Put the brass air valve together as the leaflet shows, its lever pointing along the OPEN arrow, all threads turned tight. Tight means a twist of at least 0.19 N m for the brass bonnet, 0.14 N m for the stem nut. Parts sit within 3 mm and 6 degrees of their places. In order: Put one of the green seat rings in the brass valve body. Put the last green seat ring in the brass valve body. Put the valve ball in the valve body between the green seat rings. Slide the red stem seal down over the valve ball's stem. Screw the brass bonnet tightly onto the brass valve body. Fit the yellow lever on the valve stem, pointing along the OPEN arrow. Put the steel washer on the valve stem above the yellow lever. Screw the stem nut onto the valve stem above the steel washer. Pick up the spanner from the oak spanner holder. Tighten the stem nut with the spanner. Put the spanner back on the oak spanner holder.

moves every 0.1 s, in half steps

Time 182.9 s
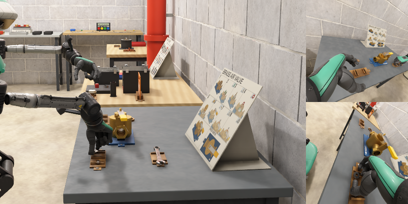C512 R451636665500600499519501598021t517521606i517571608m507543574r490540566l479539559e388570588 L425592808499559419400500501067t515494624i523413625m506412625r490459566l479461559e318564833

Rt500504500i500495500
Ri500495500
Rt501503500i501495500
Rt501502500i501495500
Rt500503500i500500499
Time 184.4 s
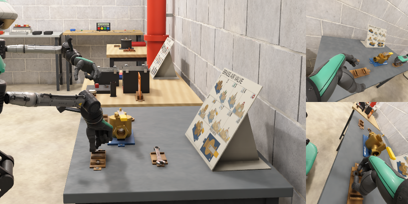C512 R451633665500600499519500598007t517532606i518565607m507543573r490540566l479539559e387569587 L425592808499559419400500501067t515494624i523413625m506412625r490459566l479461559e318564833

R501458508500508500500t500502499m500500497r500500497
R506452519500518500500t500503501i500497501m500500502r500500502l500500502
R511452530500526500500t500502501i500496501
R512450538500532500500i500496501
R513448540502536499500t500502500i501495500
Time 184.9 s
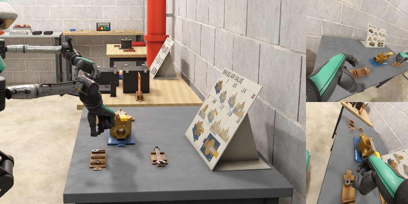C512 R453621671500600499537501593001t517535606i518559608m507543574r490540566l479539560e389568588 L425592808499559419400500501067t515494624i523413625m506412625r490459566l479461559e318564833

R513448540500536500500i501495500
R513448540500536500500t500502500i501495500e528494514
R514452544500536500500t500502500i500495500e535496520
R517454545500536500500t500502500
R516464552500536500500t500504500
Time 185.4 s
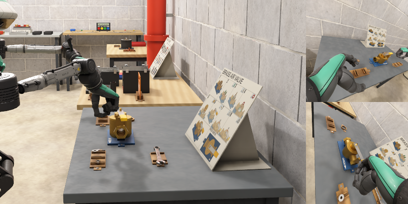C512 R457608683500600499565500576000t517538607i519552608m507543574r490540566l479539560e397568593 L425592808500559420400500501067t515494624i523413625m506412625r490459566l479461559e318564833

R520470557500536500500t500504500
R522478567500536500500t500500499
R524488572500538500500t501502498i501496498m500500499r500500498l500500499
R527498578499538498500m500500497r500500497l500500497
R528502580501536497500t501504498i501495497m500500497r500500497
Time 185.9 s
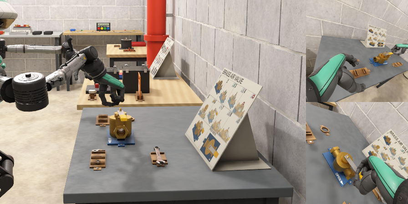C512 R463603699500600499585501552000t518540606i519551608m507543573r490540565l478539559e414571610 L425592808499559420400500501067t515494624i523413625m506412625r490459566l479461559e318564833

R526504576502532499500t500502499i500498499m500500497r500500497l501500497
R522504567500528500500i500498499m500500497l501501498e543498580
R517504549500522500500r500501498
R512500534499516498500
R505500517
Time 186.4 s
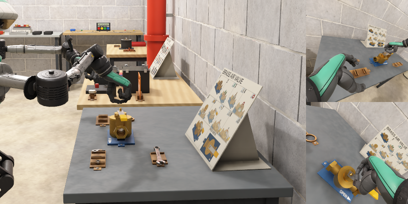C512 R469604716500600499596501528000t518539606i519551608m507543569r490541561l479540555e424571628 L425592808499559419400500501067t515494624i523413625m506412625r490459566l479461559e318564833

R501500508500504500500
Rt500502499
hold
Ri500499499
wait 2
R495496489500490500500t500500499i500500499
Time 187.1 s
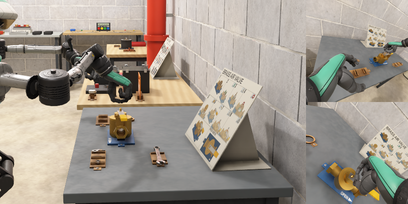C512 R469604718500600499597500525000t517540606i519551608m507543569r490541561l479540555e425572630 L425592808499559419400500501067t515494624i523413625m506412625r490459566l479461559e318564833

R492490475500480500500t500493501i499508500m499500502r500500502l500500501
R486486462502474499500t499487501i498517500m500499503r500500503l500500502
R483484455502468499500t500486501i498517500m500499504r500501503l500500503
R483482451500462500500t500490501i499512500m500500502r500500502
R483482451500460500500t500495500m500501502r500500502
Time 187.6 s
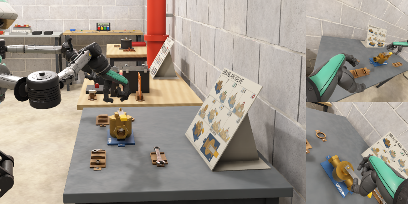C512 R466601709501600500589499546014t517526607i517568608m507542572r490541564l479540558e419571616 L425592808499559419400500501067t515494624i523413625m506412625r490459566l479461559e318564833

R483484451500462500500t500498499r500499501l500499501
R482486449501462502500r500499501
R482494447501462502500i500499500
R481506445500460500500
R480518443500460500500e454492454
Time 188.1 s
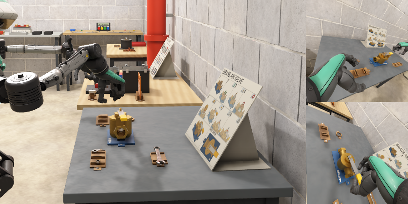C512 R461599694501600500563500577019t517523606i517571608m507543574r490540566l479539559e408570602 L425592808499559419400500501067t515494624i523413625m506412625r490459566l479461559e318564833

R481528441498462501500
R480542439498462501500
R478554438500460500500
R479564435500460500500
R479570435500462500500
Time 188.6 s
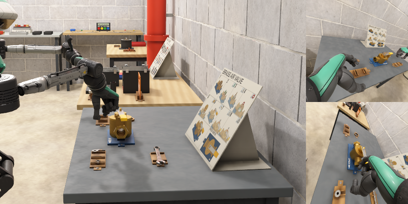C512 R455611677501600500532500595019t517523606i517571608m507543574r490540566l479539559e394569591 L425592808499559419400500501067t515494624i523413625m506412625r490459566l479461559e318564833

R481572441500464500500
R484568448500468500500
R488554466498476501500
R495540483498484501500
R498524494500490500500
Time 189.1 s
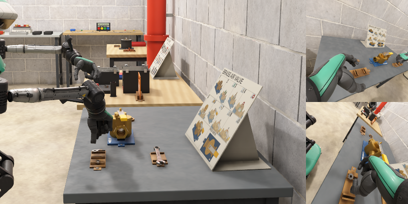C512 R451626666501600500508500600019t517523606i517571608m507543574r490540566l479539559e389570589 L425592808499559420400500501067t515494624i523413625m506412625r490459566l479461559e318564833

R499512498
R500502500
hold
hold
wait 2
R500514500
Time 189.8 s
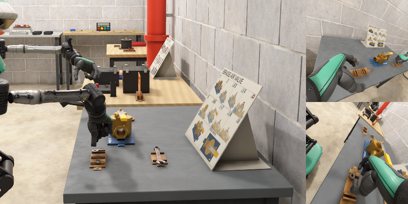C512 R451629666501600500505500600019t517523606i517571608m507543574r490540566l479539559e389570589 L425592808499559419400500501067t515494624i523413625m506412625r490459566l479461559e318564833

R500530500
R500534500
R500528500
R498514501
R498504501
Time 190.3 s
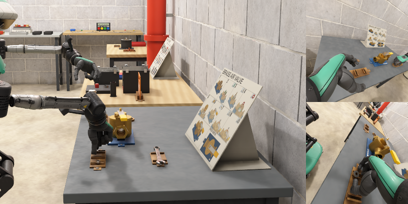C512 R451635666500600500505500600019t517523606i517571608m507543574r490540566l479539559e390572589 L425592808499559420400500501067t515494624i523413625m506412625r490459566l479461559e318564833

hold
hold
Rt500505500i500495500
hold
Ri500495500
Rt500502500i500495500
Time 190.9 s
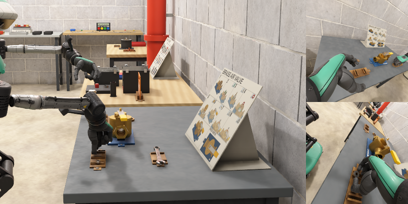C512 R451636666501600500505500600012t517527606i517566608m507543574r490540566l479539559e390572589 L425592808499559419400500501067t515494624i523413625m506412625r490459566l479461559e318564833

Ri500495500
Rt500502500i500495500
Rt500503500i500495500
Rt500501500i500499499
Rt501501499i501497498m500500499r500500499
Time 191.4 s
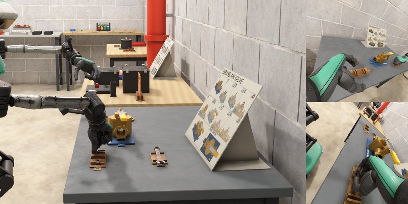C512 R451635666501600500505500600008t517530607i518562609m507543574r490540566l479539559e390572589 L425592808499559419400500501067t515494624i523413625m506412625r490459566l479461559e318564833

Rt501502498i501496497m500500497r500500497l500500497
Rl501500497
R499498498t500503499i501495498m500500497r500500497
R499490498m500500497r500500497l501501498
R499478498m500500497l500500498
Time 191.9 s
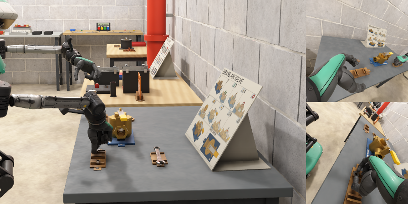C512 R451635666500600500505500600007t518531606i518561608m507544569r491540562l479540556e390572589 L425592808499559419400500501067t515494624i523413625m506412625r490459566l479461559e318564833

R501464502500504500500m500500497r500500497l500500498
R503456507500508500500
R506454519500518500500m500500497r499501498l500501498
R507456527500526500500
R512456532500532500500
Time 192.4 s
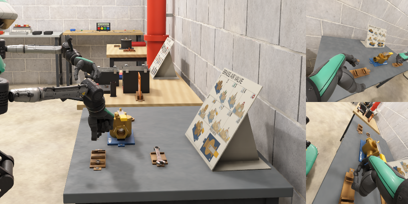C512 R452624669501600500518500598006t518531606i518562608m507544565r490541558l479540553e390570589 L425592808499559419400500501067t515494624i523413625m506412625r490459566l479461559e318564833

R512454534500536500500m500501499r500501499l500501499
R511454536500536500500
R511454536500536500500
R511454536500536500500e523494514
R511456536500536500500
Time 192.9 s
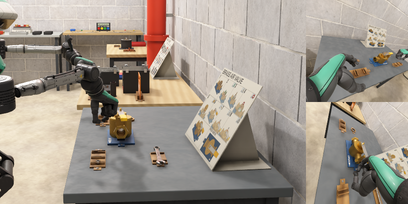C512 R456612679500600499549501587007t518531606i518562608m507544564r490542558l478541552e394569591 L425592808499559420400500501067t515494624i523413625m506412625r490459566l479461559e318564833

R515460539502536499500
R514466544502536499500
R517472549500536500500
R520480557500538500500
R521490563500538500500
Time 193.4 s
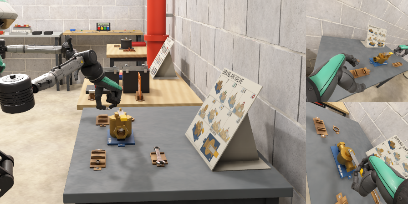C512 R460604691500600500575500566007t518531606i518562608m507544564r490542558l478541552e406571600 L425592808499559420400500501067t515494624i523413625m506412625r490459566l479461559e318564833

R522496567500536500500
R524500570500536500500
R524502572500536500500
R522504567500534500500e547500578
R519504559499528498500e536496569
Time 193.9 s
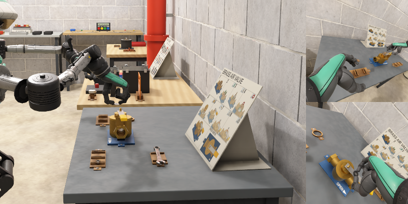C512 R467604710499600499593501538007t518531606i518562608m507544564r490542558l478541552e421573620 L425592808499559420400500501067t515494624i523413625m506412625r490459566l479461559e318564833

R514502544499522498500
R508500529502514499500
R504502515502508499500
R502502506
R501500502
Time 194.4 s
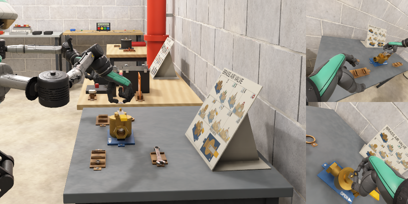C512 R469604717500600500597500526007t518531606i518562608m507544564r490542558l478541552e425573629 L425592808499559420400500501067t515494624i523413625m506412625r490459566l479461559e318564833

R500500500500500500500
hold
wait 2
R498502501499500498500
R497504499498500494500
R499506498497500493500
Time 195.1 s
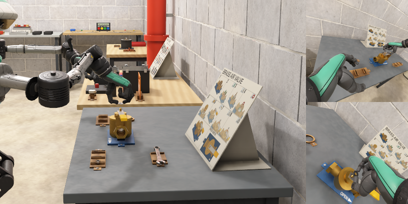C512 R469605717502600499597498526007t518531606i518562608m507544564r490542558l478541552e425573629 L425592808499559419400500501067t515494624i523413625m506412625r490459566l479461559e318564833

R499506498497500493500
R499508498498500494500
R499508498499500494500
R499506498499500494500
R499506498498500494500
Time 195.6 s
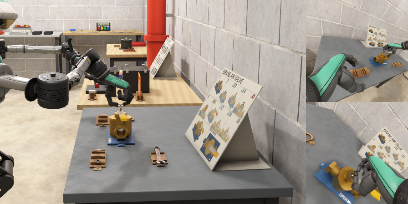C512 R470607717509600497596493526007t518531606i518562608m507544564r490542558l478541552e424574629 L425592808499559419400500501067t515494624i523413625m506412625r490459566l479461559e318564833

R499508498498500494500
R499508498498500494500
R499506498498500496500
R499506498
hold
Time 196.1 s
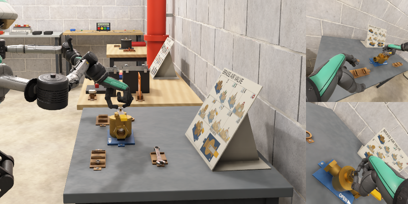C512 R469609716512599496596490526007t518531606i518562608m507544564r490542558l478541552e424575628 L425592808499559419400500501067t515494624i523413625m506412625r490459566l479461559e318564833

R500502500
hold
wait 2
R500504500
R500508500
R500510500
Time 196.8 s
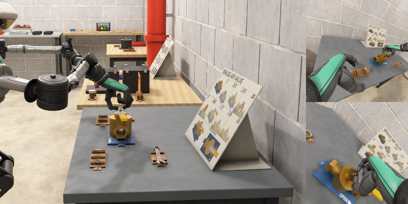C512 R470610717512599496596490526007t518531606i518562608m507544564r490542558l478541552e424575628 L425592808499559419400500501067t515494624i523413625m506412625r490459566l479461559e318564833

R500510500
hold
hold
hold
Rt499501500i500497499
R499500498500502500500t500500499i500499500
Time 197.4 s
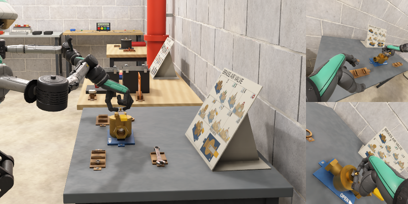C512 R470612717512599496596490526007t518531606i518562608m507544564r490542558l478541552e424576628 L425592808499559419400500501067t515494624i523413625m506412625r490459566l479461559e318564833

Rt500499500i500501500
R500496500500500500500t500498500i500502500
R500480500t500497501i500503500
R498462496500496500500t500497500i500505499m500499504r500499502l500498502
R496462480500488500500i499503499m500499507r500497503l500498503
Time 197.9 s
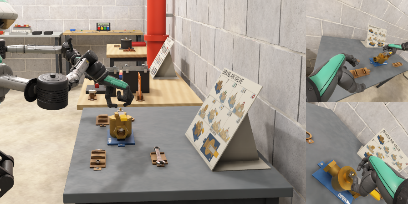C512 R469607716512599496596490528012t518528606i518566608m507544566r490541559l478540553e424574628 L425592808499559419400500501067t515494624i523413625m506412625r490459566l479461559e318564833

R493470459501478502500m500499507r500499506l500499502
R491476443501470502500t499500500m500500505l501499505e466482425
R491480432499464503500m500500503
R490482430500462504500r500500502l501500504
R490482430500462504500m500500501r500500502
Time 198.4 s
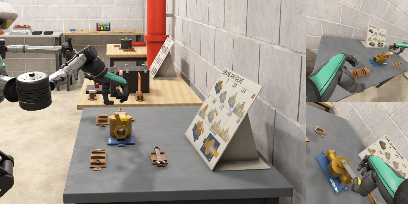C512 R467601700510599499583492555012t517527606i517566608m507543573r490540565l479539559e414571610 L425592808499559419400500501067t515494624i523413625m506412625r490459566l479461559e318564833

R490480430500462504500l500500501
R490484430500462504500
R491490428500462504500
R490494426500462504500
R489504424499462503500
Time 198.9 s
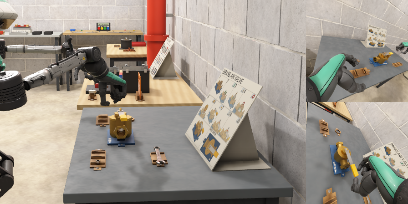C512 R464598680507600502559495580012t517528606i517567608m507543574r490540566l479539560e399568595 L425592808499559419400500501067t515494624i523413625m506412625r490459566l479461559e318564833

R490514421499462503500
R489526418497460503500
R488534416497460503500
R487546414497462503500
R489554413497462503500
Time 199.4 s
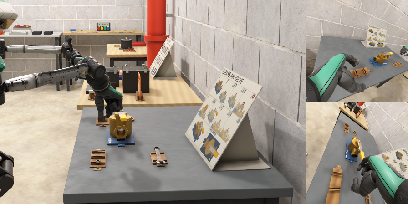C512 R460607658504600501528498596012t517528606i517567608m507543574r490540566l479539560e387566587 L425592808499559419400500501067t515494624i523413625m506412625r490459566l479461559e318564833

R488558412497462503500
R489558413497462503500
R488558422497464503500
R489556435496468502500
R494550457498476501500
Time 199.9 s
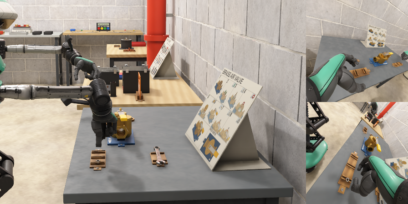C512 R457623637501600500497500600012t517528606i517567608m507543574r490540566l479539560e384566586 L425592808499559419400500501067t515494624i523413625m506412625r490459566l479461559e318564833

R498538479498484501500
R499522492
R498510496498498501500
hold
R500500500
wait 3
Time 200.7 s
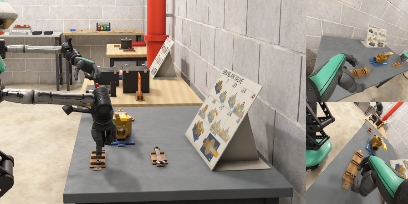C512 R457627635500600500491500600012t517528606i517567608m507543574r490540566l479539560e385567586 L425592808499559419400500501067t515494624i523413625m506412625r490459566l479461559e318564833

R500514500
R499530498
R499534498
R502528499
R502516499
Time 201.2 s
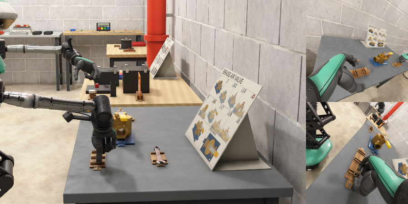C512 R457633635500600500491500600012t517528606i517567608m507543574r490540566l479539560e386568587 L425592808499559420400500501067t515494624i523413625m506412625r490459566l479461559e318564833

hold
hold
hold
Rt501505500i501495500
hold
Rt500504500i500495500
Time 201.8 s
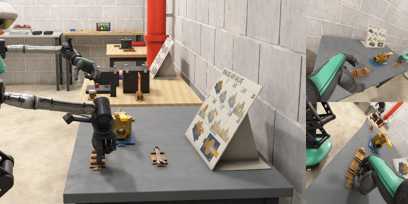C512 R457634635500600500491500600006t518532606i518562608m507543574r490540566l479539560e386569587 L425592808499559419400500501067t515494624i523413625m506412625r490459566l479461559e318564833

Ri500495500
Rt500501500i501495500
Rt500502500i501495500
Rt500503500i501495500
Rt500501500i500499500
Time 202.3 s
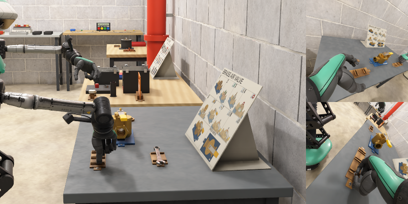C512 R457634635500600500491500600002t517533607i519557608m507543574r490540566l479539560e386569587 L425592808499559419400500501067t515494624i523413625m506412625r490459566l479461559e318564833

R500500500500498500500t500501498i500498498l500500499
Rt501504497i501496497m500500497r500500497l501500497
hold
R498496501t501505498i501495498m500500497r500500497l501501497
R498488501t500505498m500500497r500500497l501500497
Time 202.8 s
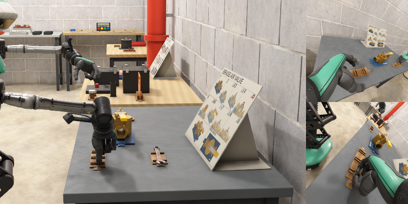C512 R457634635500600500490500600001t518534607i519557608m507543570r490540562l479539556e386569587 L425592808499559419400500501067t515494624i523413625m506412625r490459566l479461559e318564833

R500476500m500500497l500500498
R501466506m500500497r500500497l500500498
R502460519500496500500
R505456541500488500500m500500497r500501497l500501498
R509454566500484500500e536504517
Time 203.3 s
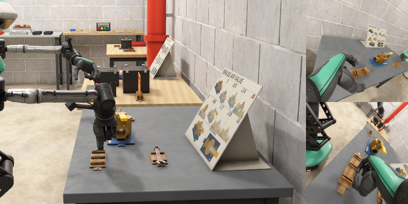C512 R458625640500600500487500599001t518534607i519556608m507543566r490540559l479540553e387568588 L425592808499559420400500501067t515494624i523413625m506412625r490459566l479461559e318564833

R511454580500480500500e549508527
R514450588500478500500m500501498r500501499l500501499
R512452588500478500500
R510450589500478500500
R511452591500478500500m500501499r499501499l500501499
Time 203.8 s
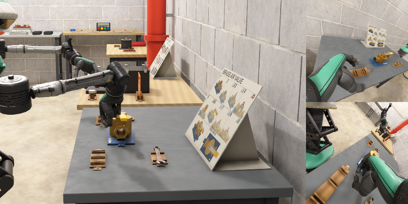C512 R461612663500600500467500595002t518534607i519556608m507544563r490541557l478541552e403571597 L425592808499559420400500501067t515494624i523413625m506412625r490459566l479461559e318564833

R513456592500478500500
R512462595500478500500
R512470595500480500500e558492573
R513478597500482500500e554490579
R512486599500482500500e547494584
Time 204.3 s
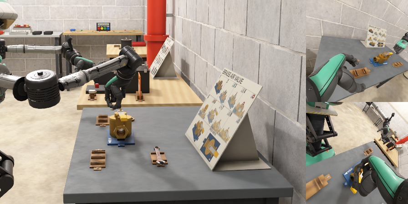C512 R465602691500600499448501586002t518534607i519556608m507545563r490542556l478542551e419570617 L425592808499559420400500501067t515494624i523413625m506412625r490459566l479461559e318564833

R513496601502484499500e542496588
R513502601502484499500e535496592
R512504593499486498500e528494590
R511504582499488498500e518494584
R509502561502492499500e512492564
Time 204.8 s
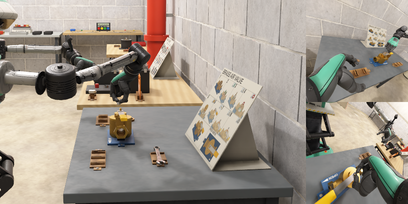C512 R469603716500600499437500578002t518534607i519556608m507545563r490542556l478542551e428569641 L425592808499559420400500501067t515494624i523413625m506412625r490459566l479461559e318564833

R504502540502494499500
R502500521
R501500508
R501500502
hold
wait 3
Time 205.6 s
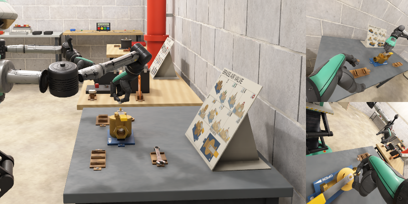C512 R469604720500600500436500577002t518534607i519556608m507545563r490542556l478542551e429568648 L425592808499559419400500501067t515494624i523413625m506412625r490459566l479461559e318564833

R500506500499500503500
R501514497497500503500
R503520497496500506500
R503518497496500506500
R500512500
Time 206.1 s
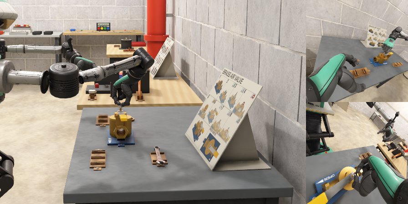C512 R470607719496600497436500577002t518534607i519556608m507545563r490542556l478542551e429569650 L425592808499559419400500501067t515494624i523413625m506412625r490459566l479461559e318564833

R500508500
hold
R500502500
hold
hold
hold
